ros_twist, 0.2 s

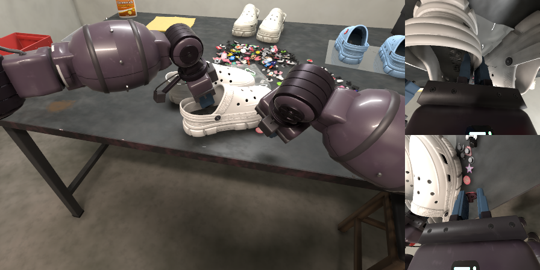R 754 -52 71, 54 9 -84, -53 -74 -42, 20. L 840 122 62, 31 -23 -92, 85 50 16, 12. Camera 339 18 403, 72 16 -68, 22 -98 0

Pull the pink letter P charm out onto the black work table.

right_twist: {linear: {x: 0.006, y: -0.053, z: -0.044}, angular: {x: 0.03, y: 0.84, z: -0.61}}
right_gripper: {position: 0.000}
left_twist: {linear: {x: 0.000, y: 0.000, z: 0.000}, angular: {x: 0.00, y: 0.00, z: 0.00}}
left_gripper: {position: 0.000}
